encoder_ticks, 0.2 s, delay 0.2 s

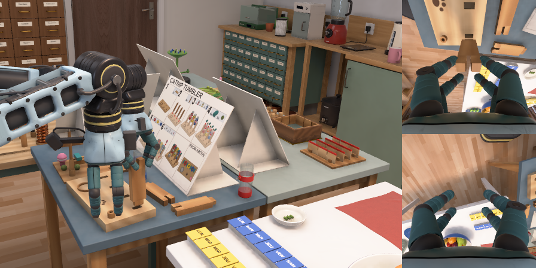R joints 116 64 -99 95 103 -103 -58, 472 -341 270, 0 0 -100, 0 100 0, 50, tips 19 -33 131, 19 33 131, -19 33 131, -19 -33 131. L joints 79 15 -67 72 -104 93 76, 561 22 166, 8 -18 -98, 92 40 0, 35, tips 19 25 132, 19 -26 132, -19 -18 130, -19 18 130. Torso joints 648. Base. Camera 467 -1042 661, 22 91 -36, 97 -22 4
3370,2775,919,3128,3215,874,1384,50,19,-33,131,19,33,131,-19,33,131,-19,-33,131,2943,2221,1283,2868,861,3110,2915,35,19,25,132,19,-26,132,-19,-18,130,-19,18,130,648,0,0,2048

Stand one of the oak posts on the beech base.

3370,2775,919,3128,3216,874,1384,50,19,-33,131,19,33,131,-19,33,131,-19,-33,131,2938,2220,1282,2871,857,3103,2915,20,19,20,130,19,-18,129,-19,-18,130,-19,18,130,648,0,0,2048
